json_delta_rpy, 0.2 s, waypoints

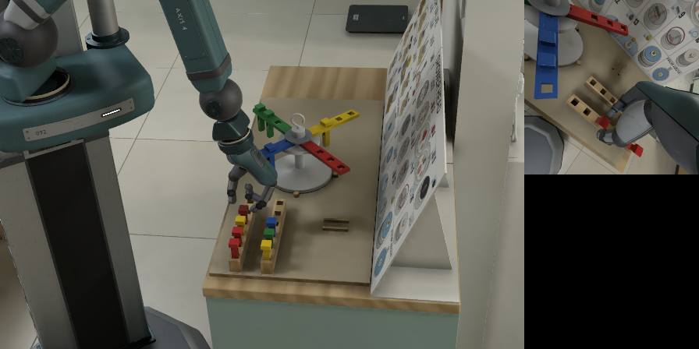R 308 291 88, -22 -34 -92, 55 74 -40, 16, tips 15 25 124, 16 69 126, 6 43 74. Base. Camera 1473 -173 1061, -74 32 -59, 44 90 -6

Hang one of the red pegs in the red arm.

{"arm": {"position": {"x": 0.9, "y": -0.4, "z": -15.6}, "rotation": {"roll": 0.1, "pitch": -0.6, "yaw": 0.9}, "grip": 0.17, "thumb": {"thumb_x": -0.4, "thumb_y": -0.6, "thumb_z": 0.0}, "index": {"index_x": -0.1, "index_y": 0.0, "index_z": -0.1}, "middle": {"middle_x": -0.2, "middle_y": 0.1, "middle_z": -0.3}}}
